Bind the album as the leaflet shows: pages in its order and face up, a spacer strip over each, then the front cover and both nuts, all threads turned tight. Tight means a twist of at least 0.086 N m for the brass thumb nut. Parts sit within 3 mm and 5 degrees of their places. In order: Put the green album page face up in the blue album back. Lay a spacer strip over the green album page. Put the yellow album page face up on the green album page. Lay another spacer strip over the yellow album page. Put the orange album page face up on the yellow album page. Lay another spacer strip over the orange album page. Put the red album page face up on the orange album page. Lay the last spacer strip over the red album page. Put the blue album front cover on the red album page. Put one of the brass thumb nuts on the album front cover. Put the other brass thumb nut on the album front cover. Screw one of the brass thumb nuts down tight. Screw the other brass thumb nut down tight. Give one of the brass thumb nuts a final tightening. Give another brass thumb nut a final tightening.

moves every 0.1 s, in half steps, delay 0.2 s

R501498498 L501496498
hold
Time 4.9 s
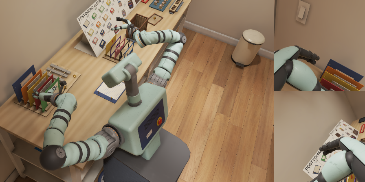C549 R501722561405520523524498597081t513490603i518589604m503590605e595741563 L421757464477544587595491530081t513510603i518411604m503411605e455725361

Ri501500500
R504496498m501500500 L502498497
Ri502500500m502500500
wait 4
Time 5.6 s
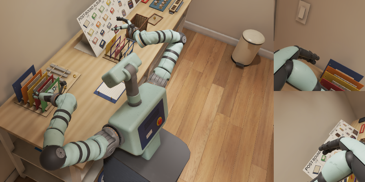C549 R501722561405520523524498597081t513490603i520589604m505590605e595741563 L421757464477544587595491530081t513510603i518411604m503411605e455725361

hold
R502494497 L502492497
R505484496e505484496 L502482497e509478502
R505472496502500501500e512468491 L505472496502500501500e516456505
R508462496e517452485 L506462495e522440507
R508456496e519442482 L506456495e524432508
R505448496e521434479 L502448497e524430508
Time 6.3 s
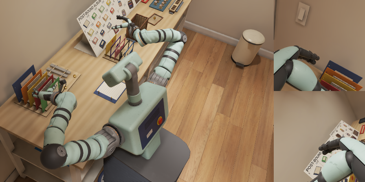C549 R501718560405519524524498597081t513490603i520589604m505590605e596738562 L422753464477544587595491530081t513510603i518411604m503411605e457721360

R502446497500500500500e521430476 L500446497e524432508
R501454498e520434477 L500454497500500500500e520436507
R501456498e518434476 L501456498e518438509
R501460498e517436478 L502458497e516442509
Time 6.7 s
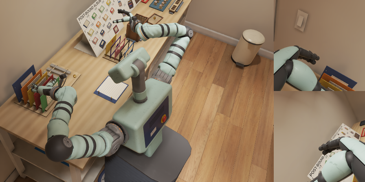C549 R503706560405519524524497597081t513490603i520589604m505590605e602720556 L422741463477543587595491530081t513510603i518411604m503411605e463703362

R503460500e517436478 L502458497e513444510
R503456500e517434475 L501456498e513444510
R502458497e514434475 L501460498e511446511
R501460498e514434475 L501460498e511448509
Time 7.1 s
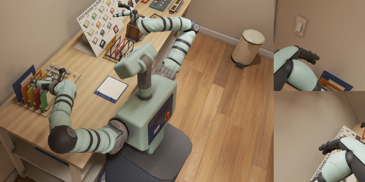C549 R502699560405519524524498597081t513490603i520589604m505590605e605709552 L422733463477543587595491530081t513510603i518411604m503411605e466693363

R500460500e511436476 L501460498e510450510
R501458498e510438477 L501458498e510450507
R501460498e509438479 L501460498e507452508
R501460498e507436478 L501460498e507452508
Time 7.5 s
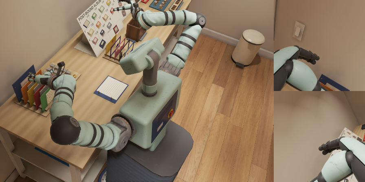C549 R502690560405519524524497597081t513490603i520589604m505590605e608695546 L422725463477543587595491530081t513510603i518411604m503411605e469682364

R501460498e507438478 L501458498e508452509
R501460498e506440479 L501458498e508454506
R501458498e505442481 L501460498e508454506
R500458500e503442482 L500460497e505456506
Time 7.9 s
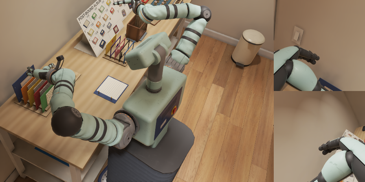C549 R502681560405519524524498597081t513490603i520589604m505590605e609681541 L422716464477543587595491530081t513510603i518411604m503411605e471671366

R500458500e502442481 L498458499e505456506
R501460498e502444484 L500460500e505456506
R501462498498500499500e502446484 L501464498498500499500e504458505
R500466500e499446484 L501466498e501460506
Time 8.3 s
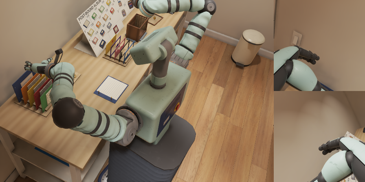C549 R502672560405519524524498597081t513490603i520589604m505590605e610668537 L422707464477543587595491530081t513510603i518411604m503411605e472661367

R500476500e499452489 L501474498e497464508
R501484498e499468492 L501484498e496478505
R501492498e499488494 L501494498
hold
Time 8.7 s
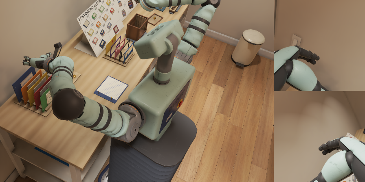C549 R501666560405519524524498597081t513490603i520589604m505590605e610656534 L422701464477544587595491530081t513510603i518411604m503411605e472652368

hold
hold
hold
hold
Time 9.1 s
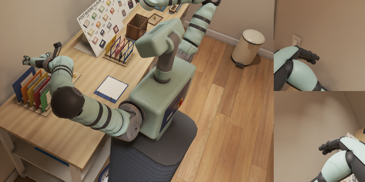C549 R501666561405520523524498597081t513490603i520589604m505590605e610654533 L421701464477544587595491530081t513510603i518411604m503411605e472651369

B499499504
L501496498 B498497510
B496496516
B494495522
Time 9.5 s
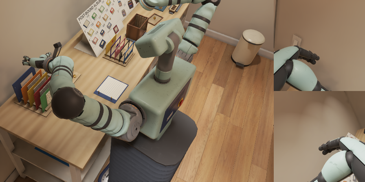C549 R500665560405520523523498597081t513490603i520589604m505590605e609654533 L421701463476544587595491531081t513510603i518411604m503411605e473651368

B493493528
B492491534
B491490540
B489488545
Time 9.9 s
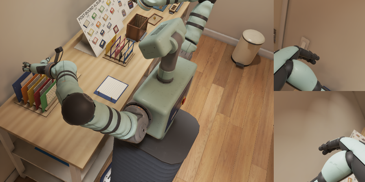C549 R495665556403520515515498599081t513490603i520589604m505590605e606655537 L424700453470544585592491538081t513510603i518411604m503411605e481651364

B488487549
B487486554
B486484559
B485483564
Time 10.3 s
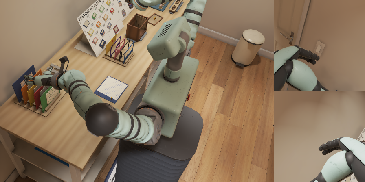C549 R485665549402520501501498600081t513490603i520589604m505590605e599654545 L429700437458544579586491551081t513510603i518411604m503411605e498651356

B485482568
B484481571
B483480574
B482480576
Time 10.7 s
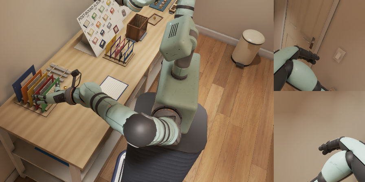C549 R472665534404520479478498598081t513490603i520589604m505590605e582654557 L444700412441544568572491569081t513510603i518411604m503411605e531651349

B482479578
B482479580
B481478582
B481478583
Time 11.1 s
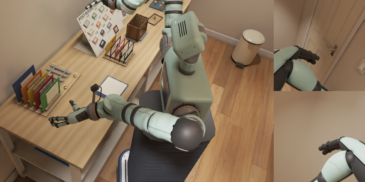C549 R464665518411520459458498591081t513490603i520589604m505590605e568654563 L462700392428544554556491582081t513510603i518411604m503411605e556651349

B481478583
B481478583
B481478583
B481478582
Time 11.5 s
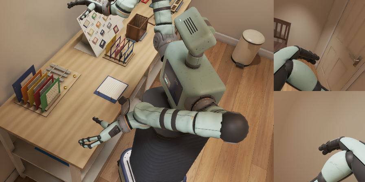C549 R458665493426520435434498575081t513490603i520589604m505590605e543654566 L492700373416544531530491595081t513510603i518411604m503411605e599651360

B482478580
B482479578
R499498502 B482480576
B483480573
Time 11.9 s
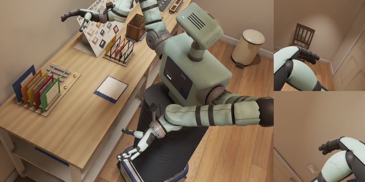C549 R459665474442519421419498559081t513490603i520589604m505590605e527654565 L518700364411544511508491599081t513510603i518411604m503411605e622651372

B484481570
B485482566
B486483563
B486485559
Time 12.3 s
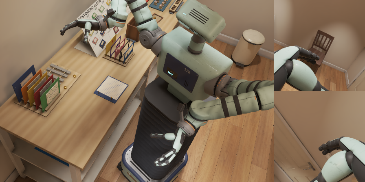C549 R463665456461519410408498539081t513490603i520589604m505590605e510654559 L546700362411544491486491599081t513510603i518411604m503411605e646651393

B487486554
B488487549
B490489544
B491490538
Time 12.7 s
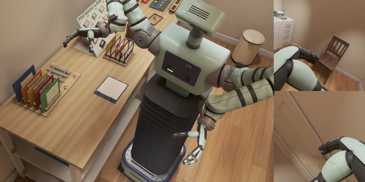C549 R470665442478519404402498522081t513490603i520589604m505590605e497654552 L567700364414544476469491595081t513510603i518411604m503411605e661651413

B492491533
B493493527
B495495521
B497496515
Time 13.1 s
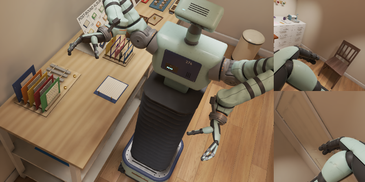C549 R475665433490519402401498510081t513490603i520589604m505590605e488654544 L582700368417544465457491590081t513510603i518411604m503411605e670651431

B498498509
hold
hold
hold
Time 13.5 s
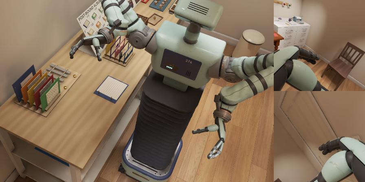C549 R477665431493519402400498507081t513490603i520589604m505590605e486654542 L586700369418544462454491589081t513510603i518411604m503411605e671651435

hold
hold
hold
R494504505501502496500
R478520509502508484500
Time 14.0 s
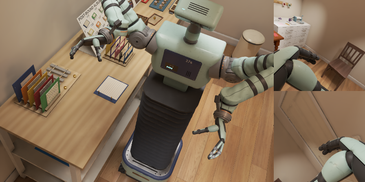C549 R477665431493520402400498507081t513490603i520589604m505590605e486654542 L586700369418544463454491589081t513510603i518411604m503411605e671651435

R457544513506516469500
R440570519508526456500e487512497
R427598532511534440500e484516498
R424624547513544427500e476522499
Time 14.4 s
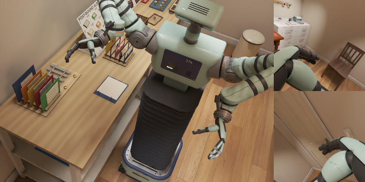C549 R470673433488524404402515516081t513490603i520589604m505590605e484656542 L586700369418544463455491589081t513510603i518411604m503411605e671651435

R430646562516554417500e472528497
R446666580520562405500e471534498
R471678597523572397500e470540500
R502680610528582391500e469544501
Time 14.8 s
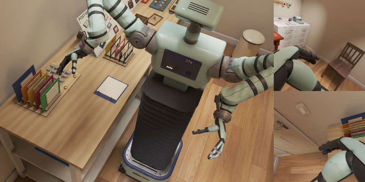C549 R452709447474548416448566554081t513490603i520589604m505590605e477664543 L586701368418544463455491589081t513510603i518411604m503411605e671651434

R537668616534588387500e470548502
R568644612538594381500e472552507
R589616604544598377500e473560509
R598580585546600377500e475568516
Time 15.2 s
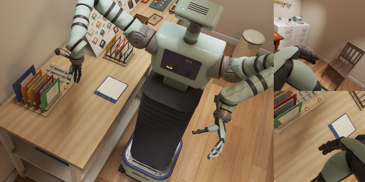C549 R460748472487584447552551568081t513490603i520589604m505590605e470675544 L586700369418544463455491589081t513510603i518411604m503411605e671651435

R591548562548602375500e477572523
R568524540546600377500e483574525
R537512521542598379500
R500510513539596384500
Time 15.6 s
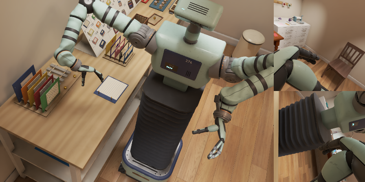C549 R479761485534588467594469516081t513490603i520589604m505590605e467686547 L586700369418544463455491589081t513510603i518411604m503411605e672651435

R466516512534594390500e500570530
R439528521531594398500e505558529
R419542536525590408500e508554529
R412556556518586421500e512556530
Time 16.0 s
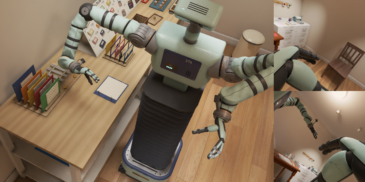C549 R477763488568551447523417450081t513490603i520589604m505590605e465701553 L586700369418544463455491589081t513510603i518411604m503411605e671651435

R416562574514582433500e515546529
R424564586513576444500e517536528
R437560593511568456500e515534524
R449554592508560466500
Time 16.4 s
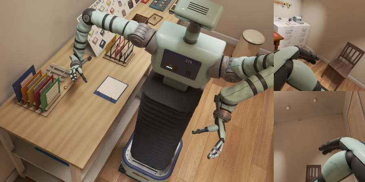C549 R457775501544524414442435452081t513490603i520589604m505590605e468713559 L586700369418544463455491589081t513510603i518411604m503411605e671651434

R461542584507550475500
R475530569503538482500
R485520552503528490500
R492510530502516494500e503502502
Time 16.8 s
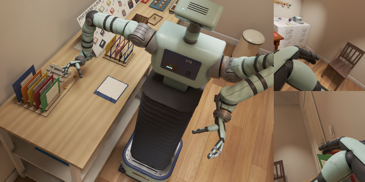C549 R445787520512522403413455479081t513490603i520589604m505590605e471719565 L586700369418544463455491589081t513510603i518411604m503411605e671651435

R498502509e498502496
R500498500500502500500
hold
hold
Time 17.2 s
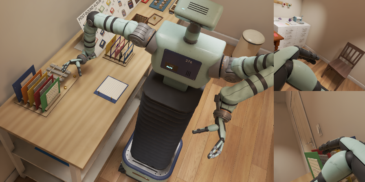C549 R443790526503522403410459488081t513490603i520589604m505590605e473721566 L586700369418544463454491589081t513510603i518411604m503411605e671651435

hold
hold
R503494500
R506492499
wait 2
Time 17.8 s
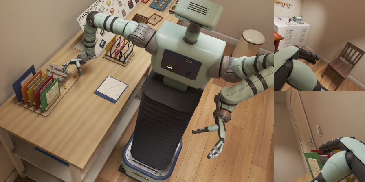C549 R443789526503522403410459488081t513490603i520589604m505590605e473721566 L586700369418544463454491589081t513510603i518411604m503411605e671651435

hold
R494506495502516497500t500504501i500493501m500496500
R486514489504534491500t500510501i500487501m500490500
R477512480502546481500t500511501i500486501m500488500
R468510476498552473500t500513500i500488500m500488500
